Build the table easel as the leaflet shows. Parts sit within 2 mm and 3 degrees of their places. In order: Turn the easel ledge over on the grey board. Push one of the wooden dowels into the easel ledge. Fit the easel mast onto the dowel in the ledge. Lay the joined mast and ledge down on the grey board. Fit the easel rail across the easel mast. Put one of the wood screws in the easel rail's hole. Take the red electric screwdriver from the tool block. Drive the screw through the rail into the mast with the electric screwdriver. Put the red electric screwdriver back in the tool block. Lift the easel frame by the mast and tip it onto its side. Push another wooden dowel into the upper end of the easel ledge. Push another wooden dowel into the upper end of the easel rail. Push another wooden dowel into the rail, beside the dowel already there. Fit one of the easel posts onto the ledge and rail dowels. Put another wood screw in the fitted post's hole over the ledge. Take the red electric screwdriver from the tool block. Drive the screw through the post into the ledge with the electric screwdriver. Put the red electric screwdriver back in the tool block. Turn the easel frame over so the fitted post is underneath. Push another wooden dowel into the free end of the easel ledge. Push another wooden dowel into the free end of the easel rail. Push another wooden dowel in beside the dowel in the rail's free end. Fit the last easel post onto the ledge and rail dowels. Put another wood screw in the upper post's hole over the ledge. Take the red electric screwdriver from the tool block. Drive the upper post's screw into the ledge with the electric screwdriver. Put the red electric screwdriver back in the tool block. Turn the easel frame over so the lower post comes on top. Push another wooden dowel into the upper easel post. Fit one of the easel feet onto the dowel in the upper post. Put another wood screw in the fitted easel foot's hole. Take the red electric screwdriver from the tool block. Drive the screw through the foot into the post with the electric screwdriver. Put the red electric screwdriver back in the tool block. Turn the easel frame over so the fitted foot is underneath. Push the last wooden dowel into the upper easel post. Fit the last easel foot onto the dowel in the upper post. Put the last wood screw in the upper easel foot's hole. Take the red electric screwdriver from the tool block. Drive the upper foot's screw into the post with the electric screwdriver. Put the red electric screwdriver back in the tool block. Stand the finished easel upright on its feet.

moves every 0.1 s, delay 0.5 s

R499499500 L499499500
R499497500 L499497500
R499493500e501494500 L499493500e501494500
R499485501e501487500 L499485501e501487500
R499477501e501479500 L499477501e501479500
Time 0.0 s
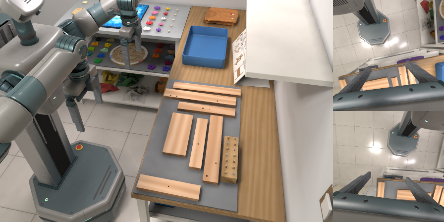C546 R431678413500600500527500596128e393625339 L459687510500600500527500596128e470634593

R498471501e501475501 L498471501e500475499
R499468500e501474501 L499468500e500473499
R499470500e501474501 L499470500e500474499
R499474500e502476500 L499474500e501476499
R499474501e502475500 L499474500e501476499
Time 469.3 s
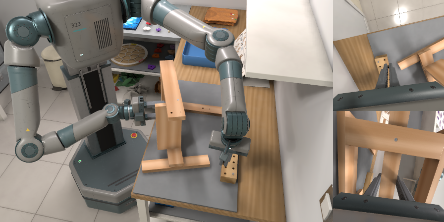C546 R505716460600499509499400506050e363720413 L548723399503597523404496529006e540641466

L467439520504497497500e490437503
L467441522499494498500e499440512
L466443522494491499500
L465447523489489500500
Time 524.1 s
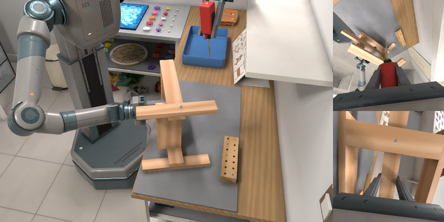C546 R505716462599500512499400506050e375678410 L531637469481586452582488445042e552606578

L469497439498504505500
L468500442498504505500
L472506451498503505500
L479513465498502504500
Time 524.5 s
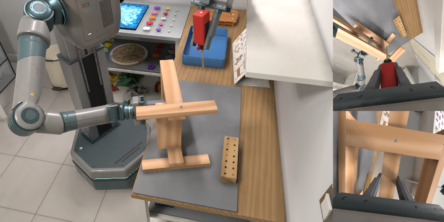C546 R505716462599500512499400506050e375678410 L522634446474585454578491438042e544604554

L488515481498501503500
L496509494498500502500
hold
hold
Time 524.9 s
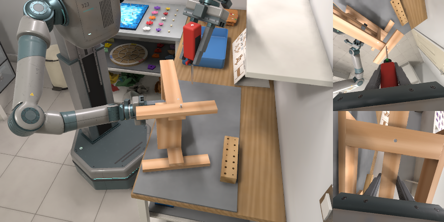C546 R505716462599500512499400506050e375678410 L512634425466583455575495434042e533605534

L499498502
hold
hold
hold
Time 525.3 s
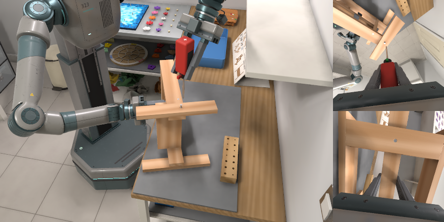C546 R505716462599500512499400506050e375678410 L508638417463581454575497433042e531609530

L501499504
hold
hold
hold
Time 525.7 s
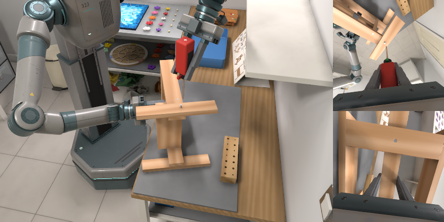C546 R505716462599500512499400506050e375678410 L508638417463580454575497433042e531609530

hold
hold
hold
hold
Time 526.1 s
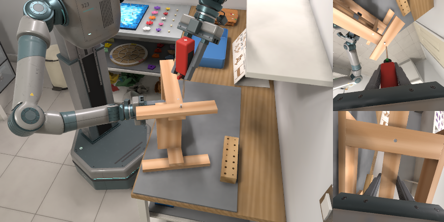C546 R505716462599500512499400506050e375678410 L508639417463580454575497433042e531609530

hold
hold
L496506502
L493514502
L493518502
L495515502
L498509502
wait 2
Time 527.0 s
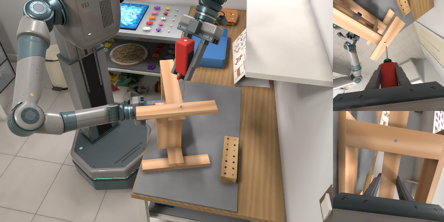C546 R505716462599500512499400506050e375678410 L507641417463581454575497434042e532610531

L499498502
hold
hold
L499499502
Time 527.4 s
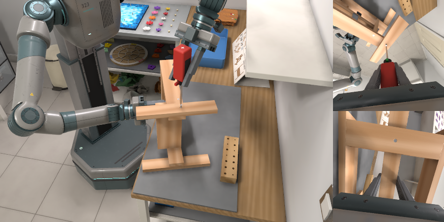C546 R505716462599500512499400506050e375678410 L506645417463580454575497434042e533613531

L499502501
L499505501
L499507501
L499510500
